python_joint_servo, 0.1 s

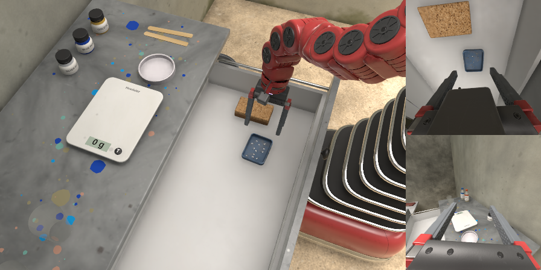R joints -33 2 28 19 -39 14 -83, 625 67 505, 47 88 -7, 87 -48 -9, 80. L joints -54 -6 22 20 34 -26 -40, 357 202 103, 1 27 -96, -100 0 -1, 80. Torso joints 869. Camera 274 779 983, 22 -47 -85, -93 -37 -3
right.servo_j([-0.575, 0.039, 0.486, 0.326, -0.674, 0.241, -1.452])
right.gripper.move(0.080)
left.servo_j([-0.941, -0.098, 0.376, 0.353, 0.598, -0.453, -0.690])
left.gripper.move(0.080)
torso.move(0.869)

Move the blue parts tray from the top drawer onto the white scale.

left.servo_j([-1.040, -0.085, 0.341, 0.310, 0.529, -0.430, -0.735])
